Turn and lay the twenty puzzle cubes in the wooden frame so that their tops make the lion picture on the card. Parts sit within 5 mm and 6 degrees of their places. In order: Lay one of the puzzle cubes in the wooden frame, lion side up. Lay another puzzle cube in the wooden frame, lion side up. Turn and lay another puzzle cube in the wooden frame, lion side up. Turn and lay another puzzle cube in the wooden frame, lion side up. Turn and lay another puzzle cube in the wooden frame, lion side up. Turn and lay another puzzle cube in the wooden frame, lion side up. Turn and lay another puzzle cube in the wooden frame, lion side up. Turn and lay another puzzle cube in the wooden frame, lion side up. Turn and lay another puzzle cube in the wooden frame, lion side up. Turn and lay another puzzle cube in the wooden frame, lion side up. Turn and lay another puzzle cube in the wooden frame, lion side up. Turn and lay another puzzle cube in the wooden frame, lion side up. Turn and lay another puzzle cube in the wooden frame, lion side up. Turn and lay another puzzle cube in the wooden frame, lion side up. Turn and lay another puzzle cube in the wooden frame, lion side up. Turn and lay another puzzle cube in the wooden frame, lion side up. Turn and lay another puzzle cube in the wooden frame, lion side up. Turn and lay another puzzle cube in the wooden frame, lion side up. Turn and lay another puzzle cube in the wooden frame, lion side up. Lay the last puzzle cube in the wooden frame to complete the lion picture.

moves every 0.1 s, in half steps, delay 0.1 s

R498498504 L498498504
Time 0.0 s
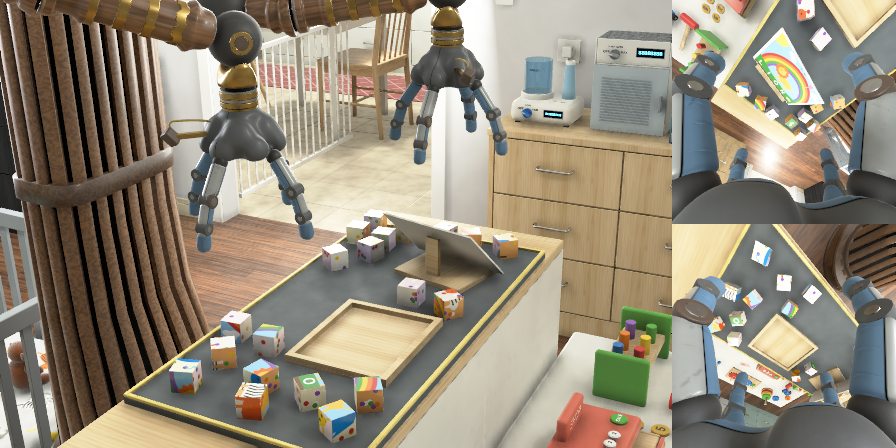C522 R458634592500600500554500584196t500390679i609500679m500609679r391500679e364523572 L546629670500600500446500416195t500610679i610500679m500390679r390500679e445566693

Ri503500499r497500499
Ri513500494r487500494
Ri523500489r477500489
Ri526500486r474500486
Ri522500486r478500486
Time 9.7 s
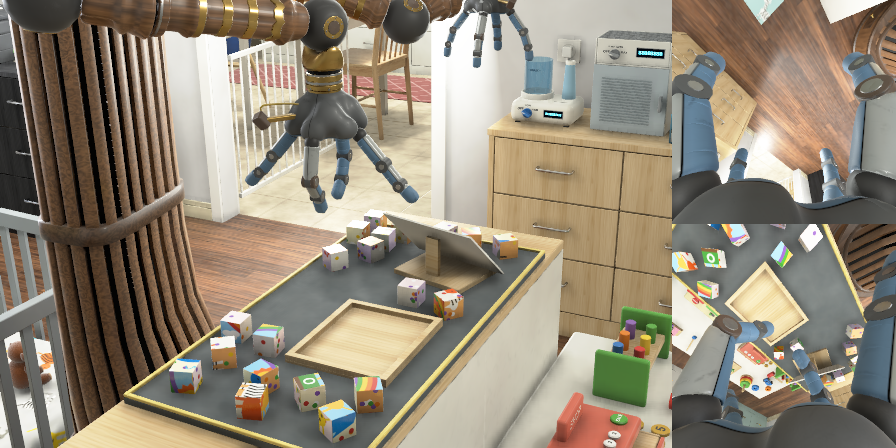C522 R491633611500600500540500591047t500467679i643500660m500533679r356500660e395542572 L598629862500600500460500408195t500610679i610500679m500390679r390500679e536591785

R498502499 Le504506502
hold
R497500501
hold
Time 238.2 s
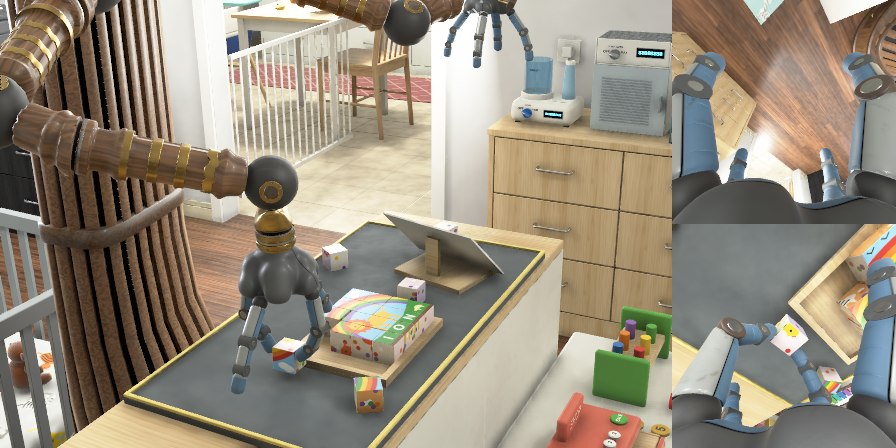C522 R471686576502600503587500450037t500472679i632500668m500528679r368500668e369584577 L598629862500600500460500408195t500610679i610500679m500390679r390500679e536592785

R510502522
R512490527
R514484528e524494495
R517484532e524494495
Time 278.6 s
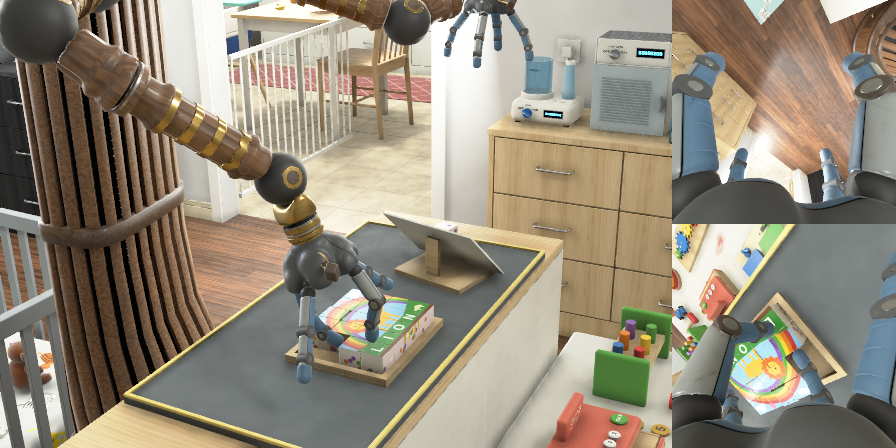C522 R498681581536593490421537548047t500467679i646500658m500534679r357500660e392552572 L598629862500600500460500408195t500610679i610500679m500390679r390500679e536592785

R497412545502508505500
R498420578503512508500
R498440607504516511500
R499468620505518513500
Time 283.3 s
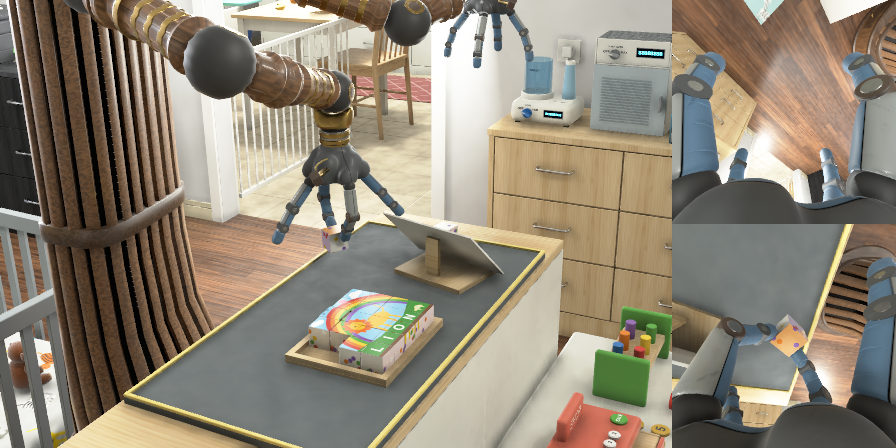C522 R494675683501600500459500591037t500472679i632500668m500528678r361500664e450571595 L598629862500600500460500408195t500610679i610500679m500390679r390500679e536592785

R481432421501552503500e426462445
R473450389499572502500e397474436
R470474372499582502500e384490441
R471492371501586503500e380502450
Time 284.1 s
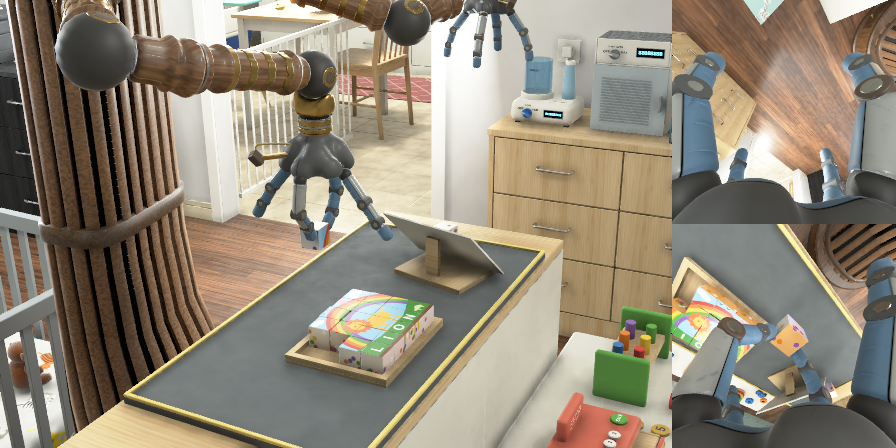C522 R484660635499600502564499577037t500472679i632500668m500528678r362500665e400563573 L598629862500600500460500408195t500610679i610500679m500390679r390500679e537593785

R472510373499584502500
R472526371500584500500e419518499
R472542373500586500500
R470552372497584501500
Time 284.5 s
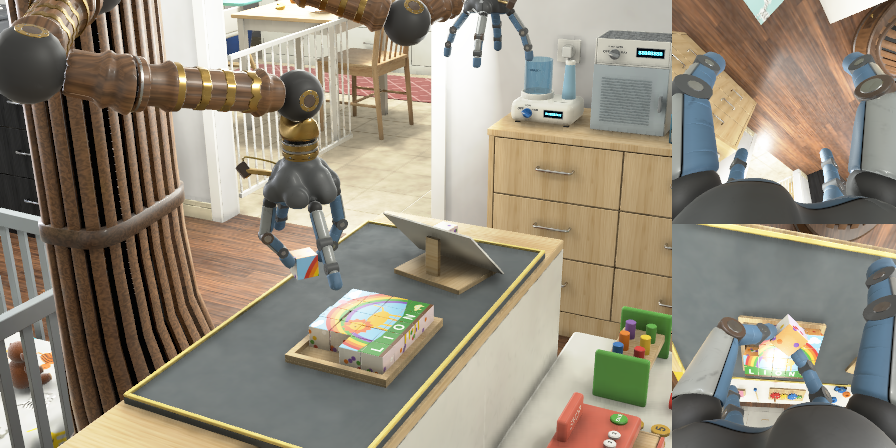C522 R478664607500600503598500521037t500472679i632500668m500528678r362500665e380568573 L598629862500600500460500408195t500610679i610500679m500390679r390500679e537592785

R471558375497582501500
R474560383498578499500e464544512
R480560412498560499500e482540511
R487556446498538499500e495538511
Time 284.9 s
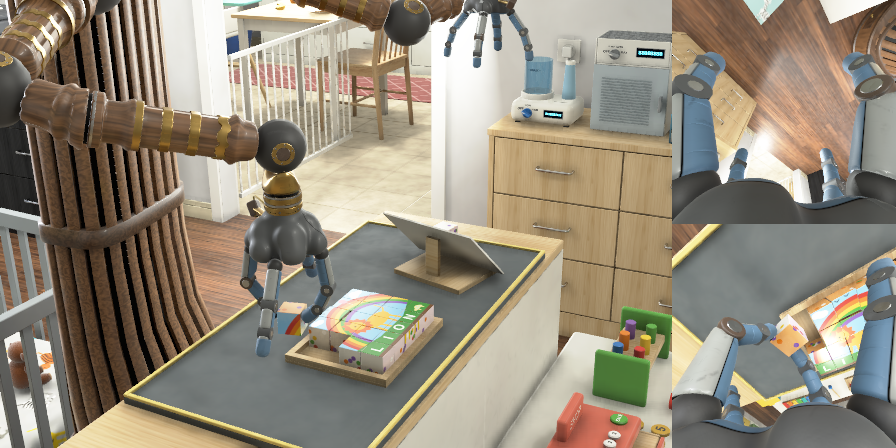C522 R471677580500600504592501461037t500472679i632500668m500528678r362500665e370578576 L598629862500600500460500408195t500610679i610500679m500390679r390500679e537592785

R494544475496518498500e506528507
R499530497
R507514514
R512502523
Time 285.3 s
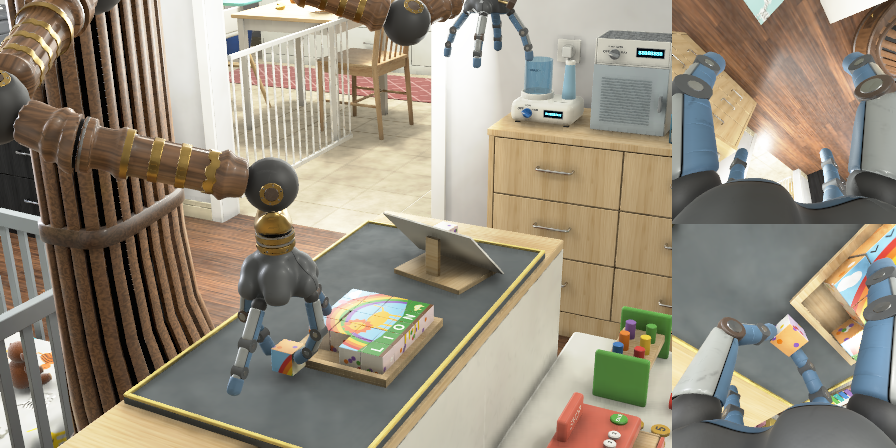C522 R470686576501600503586501450037t500472679i632500668m500528678r362500665e371582577 L598629862500600500460500408195t500610679i610500679m500390679r390500679e536592785

R514490528
R514482528
R515484531
R518492534
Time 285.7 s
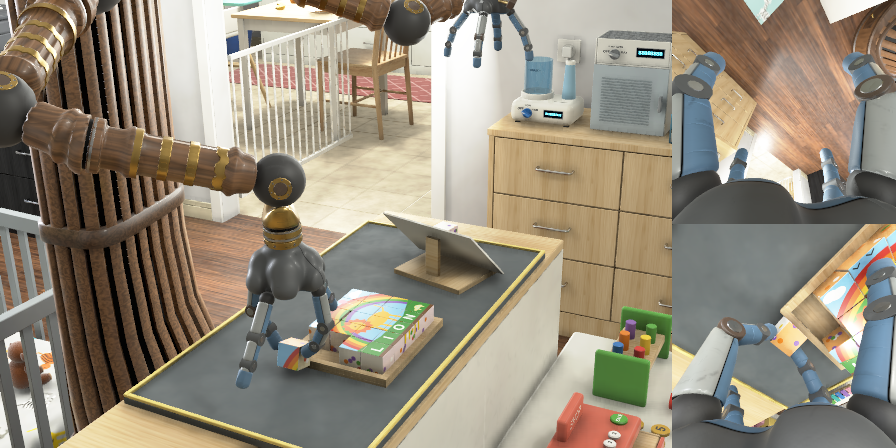C522 R474684581501600502587500450037t500472679i632500668m500528678r362500665e373582576 L598629862500600500460500408195t500610679i610500679m500390679r390500679e536592785

R518500534
R515506531e524506500
R508508521503500499500
R502508510
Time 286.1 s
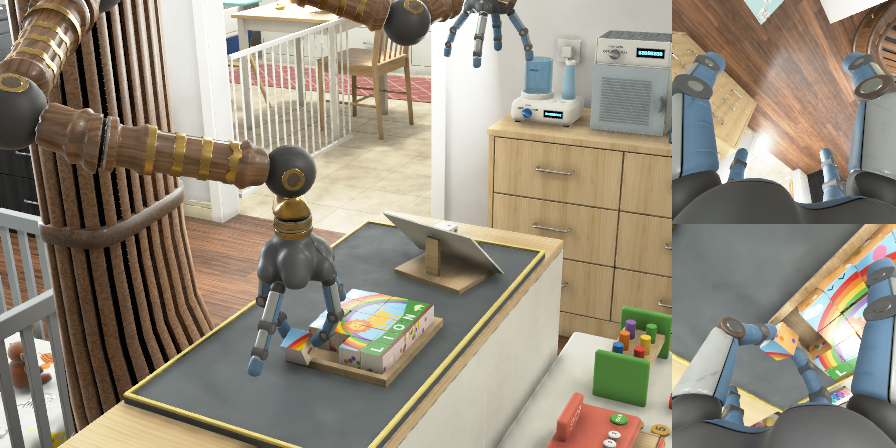C522 R478685588501600502587500450036t500472679i632500668m500528678r362500665e377584577 L598629862500600500460500408195t500610679i610500679m500390679r390500679e536592785

R499508502
R497508501m500497499
Rt500501500m500499500
Rt500499500m500501500
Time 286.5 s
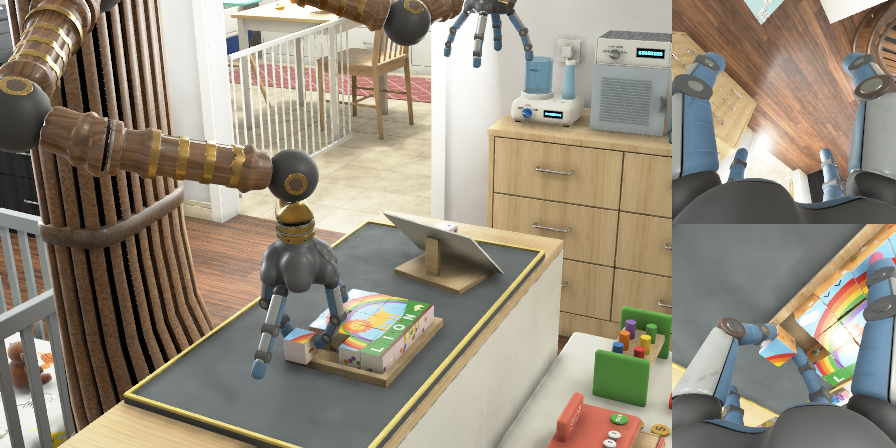C522 R478686589502600503587500450036t500472678i632500668m500528678r362500665e377585577 L597629862500600500460500408195t500610679i610500679m500390679r390500679e536592785

Rt500498500m500501500
Rt500498500m500502500
Rt500497500m500503500
hold
Rt500498500i506500496r497500497
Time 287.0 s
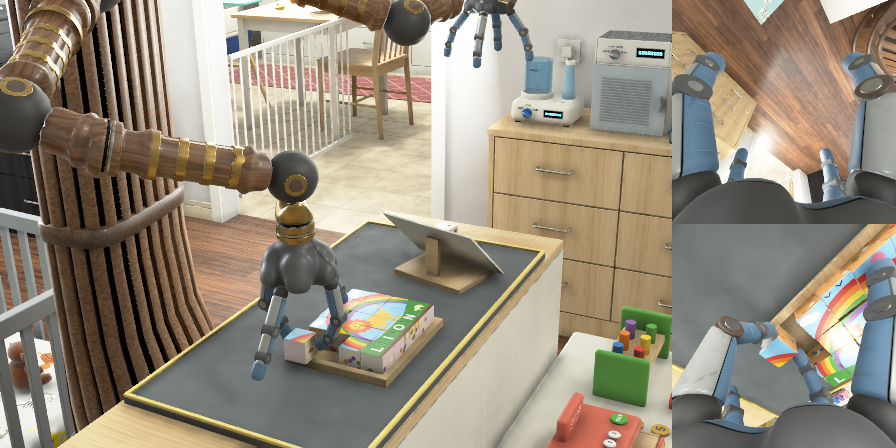C522 R478687588502600503587500450043t500468679i632500668m500531679r362500665e377585577 L598629862500600500460500408195t500610679i610500679m500390679r390500679e536592785

Ri510500493r494500495
R497494497t500499500i510500492m500501500
R495490491497500501500i508500493r495500496
R492488490495500502500r495500495
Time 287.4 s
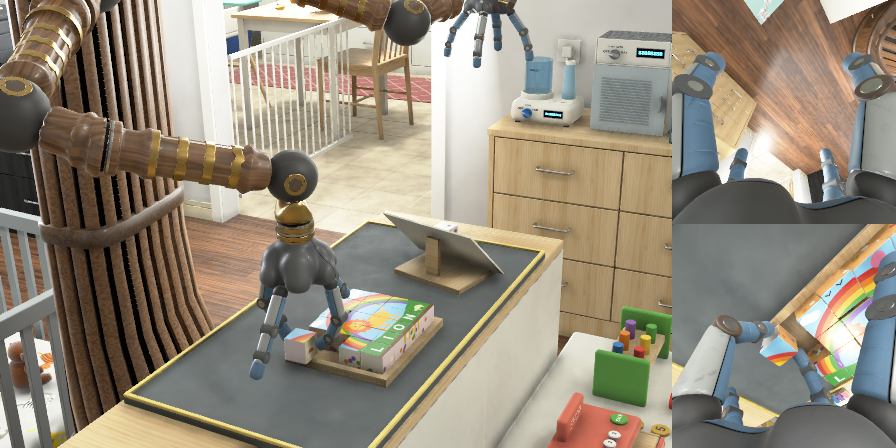C522 R478686588502600503587500450045t500467679i641500662m500532679r358500662e377585577 L598629862500600500460500408195t500610679i610500679m500390679r390500679e536592785

R492488490495500502500t500503500i504500497m500497500
R494492493t500508500m500492500
R497496497t500502500m500498500
Rt500503499i496500503m500495498r498500498
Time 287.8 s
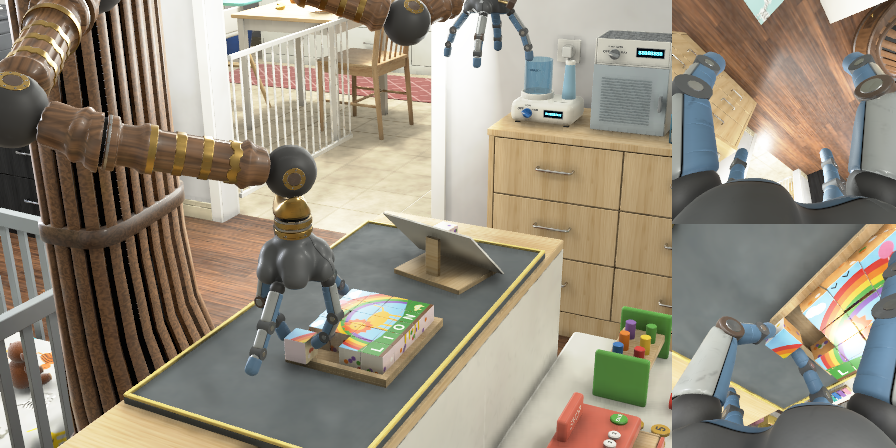C522 R476684586500600500587500450038t500472679i646500657m500529679r359500662e376583576 L598629862500600500460500408195t500610679i610500679m500390679r390500679e536592785

Ri495500505r499500499
R497498501t500504499i493500506m500494498r501500500
Rt500504499i492500506
Ri494500504r499500499
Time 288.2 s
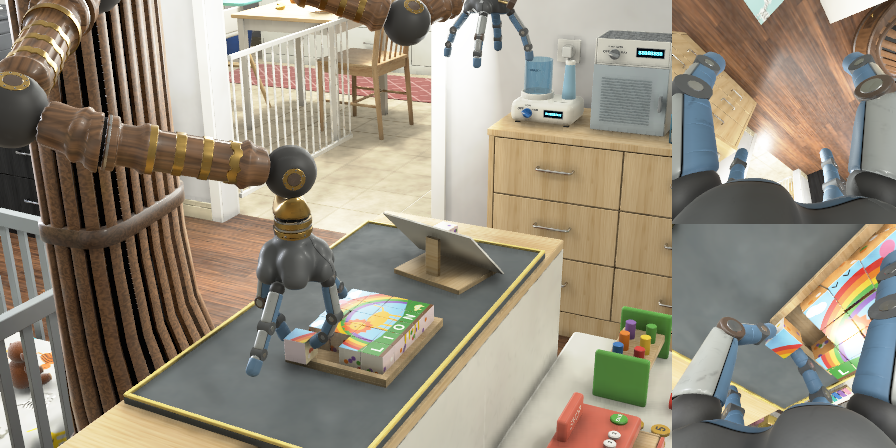C522 R476684585500600500587500450037t500472679i639500664m500528678r365500666e376583576 L598629862500600500460500408195t500610679i610500679m500390679r390500679e536592785

Ri496500503r497500498
R499498502i496500503
R498498504
hold
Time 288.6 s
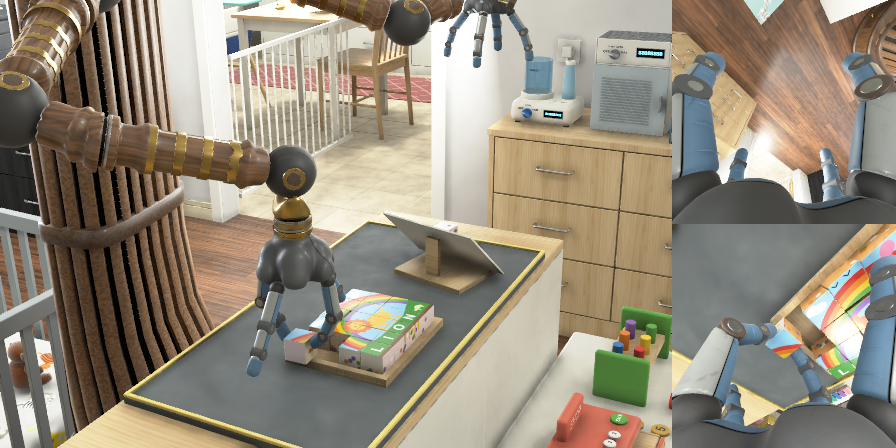C522 R476684586500600500587500450037t500472679i633500668m500528679r363500665e376583576 L598629862500600500460500408195t500610679i610500679m500390679r390500679e536592785

hold
hold
R499476502
R500454500500498500500e506472492
R500444500498486499500
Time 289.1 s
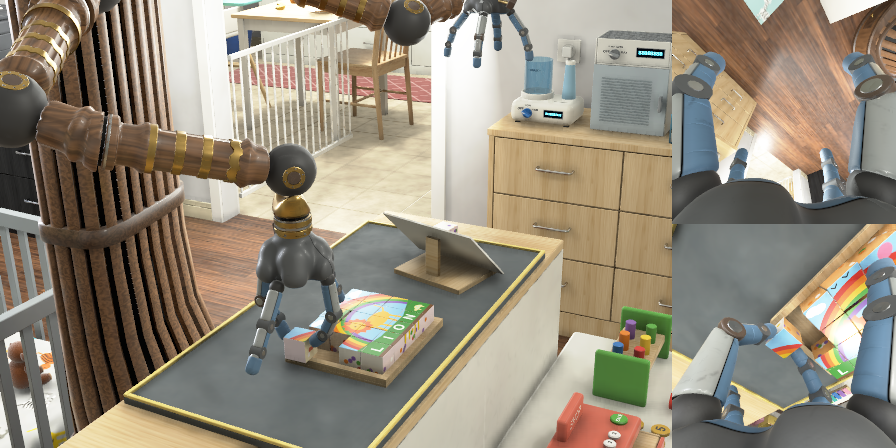C522 R476681586500600500587500450037t500472679i632500668m500528679r362500665e376580575 L598629862500600500460500408195t500610679i610500679m500390679r390500679e536592785

R504448500496470494500
R510468498497446488500
R511488496497426483500e486476496
R511500494499422482500e487468494
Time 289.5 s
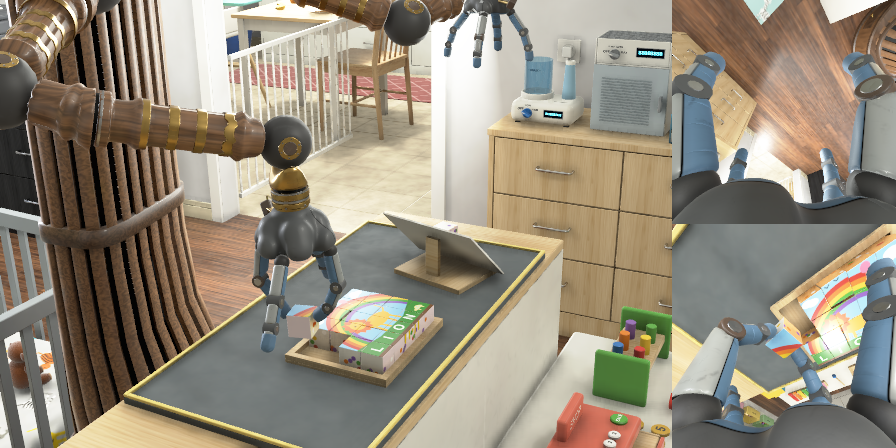C522 R478672585507600499598493480037t500472679i632500668m500528679r362500665e373573574 L598629862500600500460500408195t500610679i610500679m500390679r390500679e536592785

R511500494502426481500e486480498
R511498494504428482500e487494501
R510498492506432483500e490504502
R510498492507436485500
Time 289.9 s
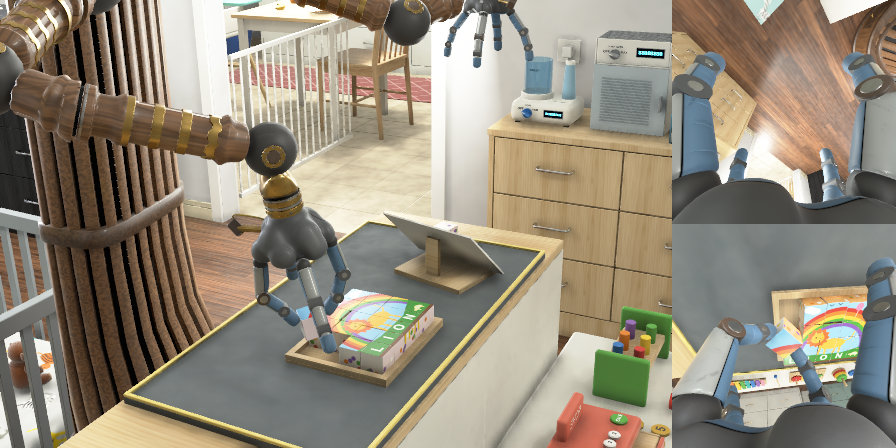C522 R482673584518598508591480535037t500472679i632500668m500528679r362500665e369570574 L598629862500600500460500408195t500610679i610500679m500390679r390500679e536592785

R512500492508438486500
R514502493510438487500
R513504495509442489500
R511504496509454491500e535520500
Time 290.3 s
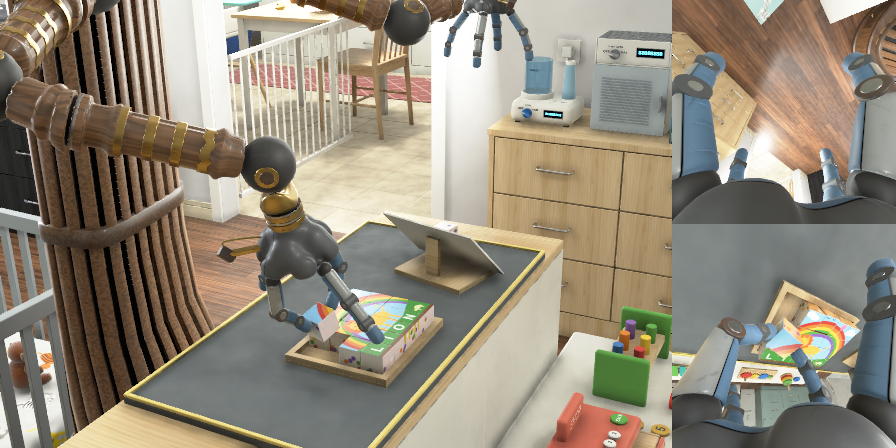C522 R485673583521595524563468571036t500472679i632500668m500528679r362500665e371575575 L597629862500600500460500408195t500610679i610500679m500390679r390500679e536592785

R505504498507468494500
R503500499503484497500
hold
hold
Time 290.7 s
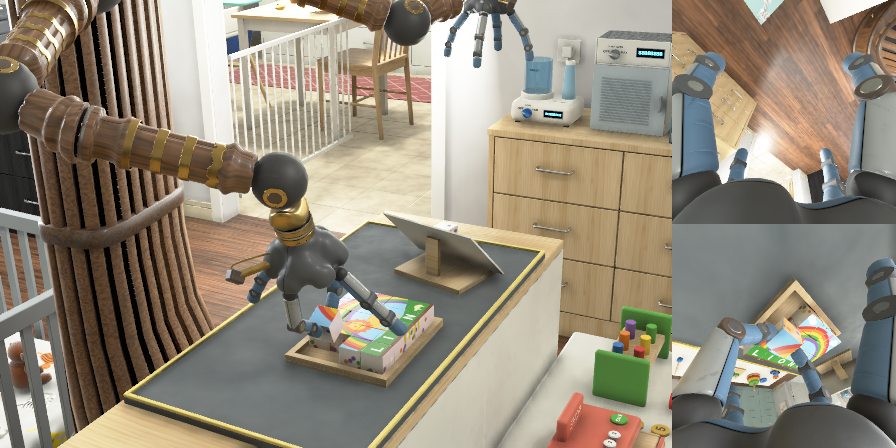C522 R486674582518593532546463581036t500472679i632500668m500528679r362500665e374577575 L598629862500600500460500408195t500610679i610500679m500390679r390500679e536592785

hold
R497498501
hold
hold
R498510504498502499500
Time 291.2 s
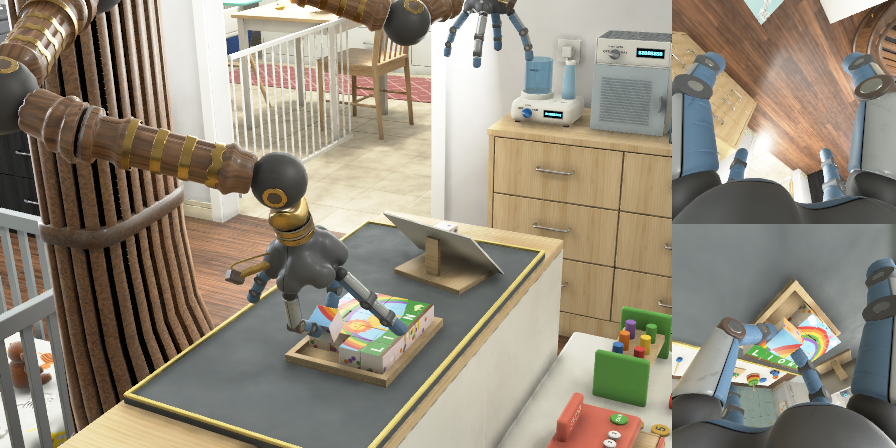C522 R486674582518593532547463580036t500472679i632500668m500528679r362500665e374577575 L598629862500600500460500408195t500610679i610500679m500390679r390500679e536592785

R499520508
R499526508497502501500
R499526502
R503522503
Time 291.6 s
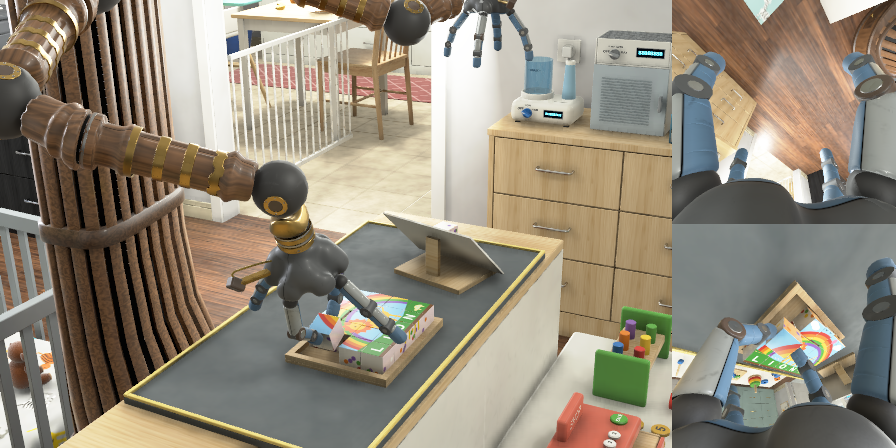C522 R486679583518593530548465580036t500472679i632500668m500528679r362500665e375580576 L597629862500600500460500408195t500610679i610500679m500390679r390500679e536592785

R508518506
R507514503
R502512501
R497510501
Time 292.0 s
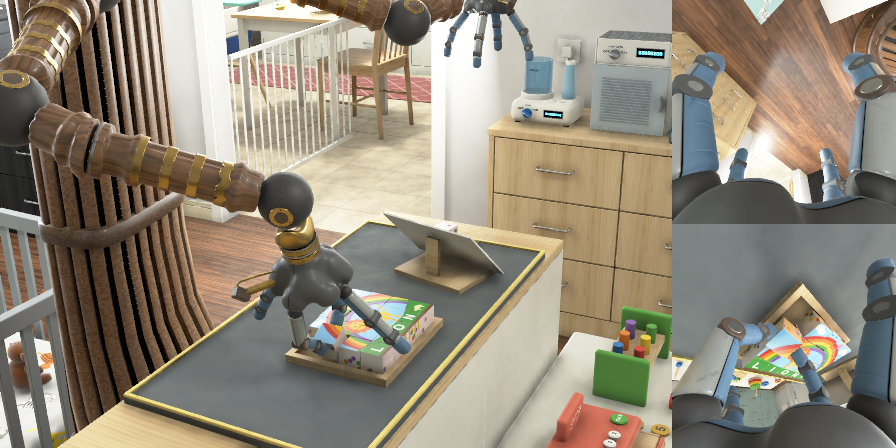C522 R488683583518594530548465580036t500472679i632500668m500528679r362500665e377582576 L598629862500600500460500408195t500610679i610500679m500390679r390500679e536592785

R497508501e509502500
R498504499
R501502498m500497499
Rt500501500m500499500
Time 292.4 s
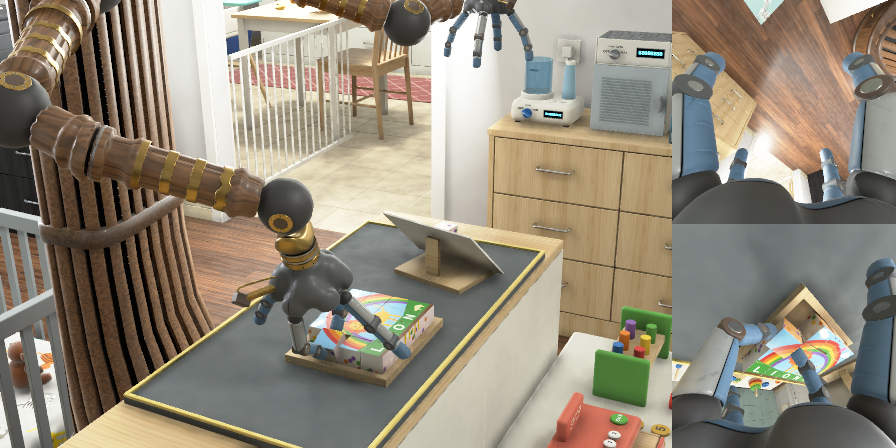C522 R488685583518594530548465580037t500472679i632500668m500528679r362500665e377583576 L598629862500600500460500408195t500610679i610500679m500390679r390500679e537593785

R500500500t500499500m500501500
R499498502t500498500m500501500
R500498504t500498500m500502500
R501498507t500497500m500503500
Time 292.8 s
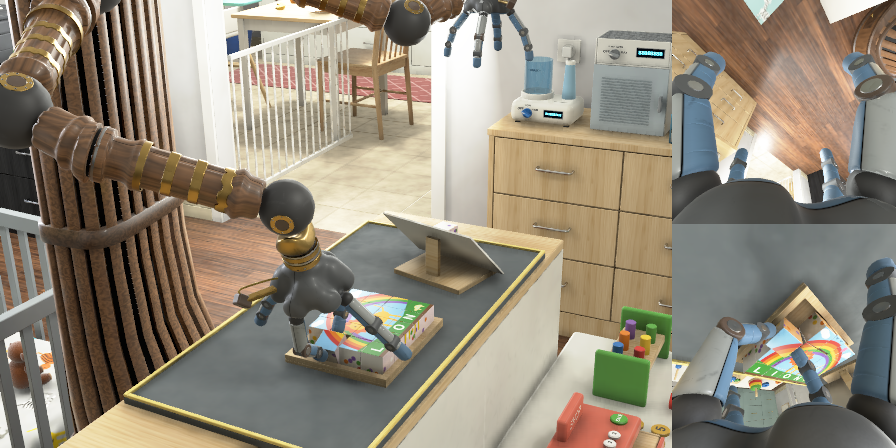C522 R488685583518594530548465580040t500470679i632500668m500530679r362500665e378583576 L598629862500600500460500408195t500610679i610500679m500390679r390500679e537593785

R504498511t500497500m500503500
R503498512
R503498512i502500499r499500499
R502498510i507500494r496500496
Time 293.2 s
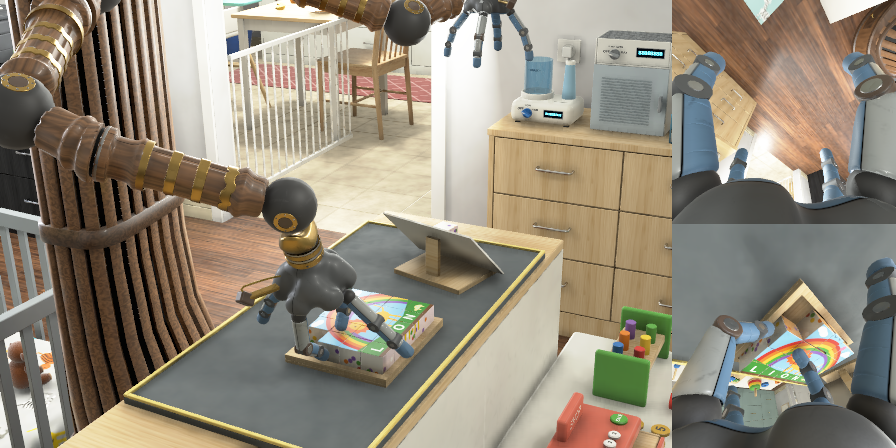C522 R489685585518594530548465580046t500467679i632500668m500532679r362500665e378583576 L598629862500600500460500408195t500610679i610500679m500390679r390500679e537593785

R502498505i510500492m500501500r494500495
Ri510500492r495500496
R499498502i508500494r495500496
Rr495500495
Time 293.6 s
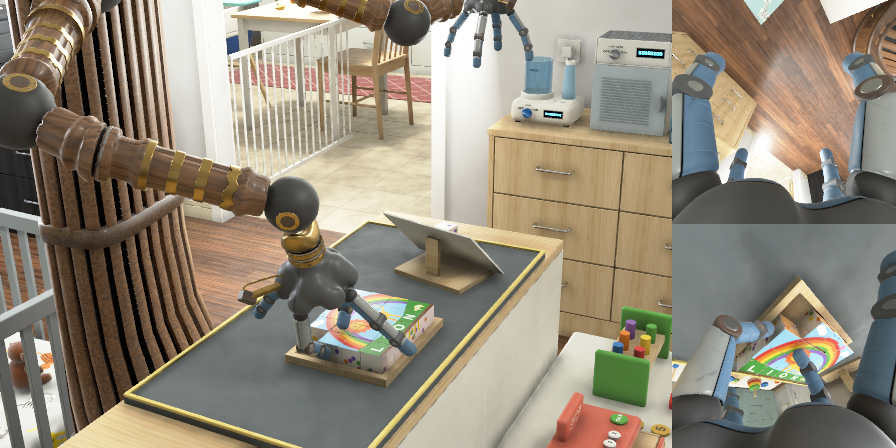C522 R490685586518594530548465580046t500467679i643500660m500533679r359500662e379583576 L598629862500600500460500408195t500610679i610500679m500390679r390500679e537593785

Ri502500498r496500496
Rr496500496
R497496501
R496492498i503500497
R496474498
